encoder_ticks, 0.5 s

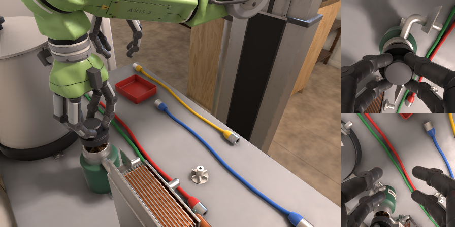R joints -15 -16 83 49 66 -155 -63, 482 -94 1012, 0 0 -100, -80 60 0, 37, tips 18 -27 147, 18 26 147, -18 26 147, -18 -26 147. L joints -17 46 5 51 134 128 165, 639 26 945, 0 0 -100, -97 -24 0, 13, tips 20 14 145, 18 -15 145, -18 -15 146, -18 16 145. Torso joints 774. Base. Camera 776 389 1275, -53 -55 -65, -72 69 1
1881,1863,2993,2603,2802,282,1337,37,18,-27,147,18,26,147,-18,26,147,-18,-26,147,1854,2573,2108,2632,3574,3508,3925,13,20,14,145,18,-15,145,-18,-15,146,-18,16,145,774,0,0,2048

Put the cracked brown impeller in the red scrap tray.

1860,2012,2846,2571,2738,358,1294,37,18,-27,147,18,26,147,-18,26,147,-18,-26,147,1948,2341,2378,2750,3322,3837,3543,0,19,8,143,18,-3,141,-18,-3,142,-18,4,142,774,0,0,2048
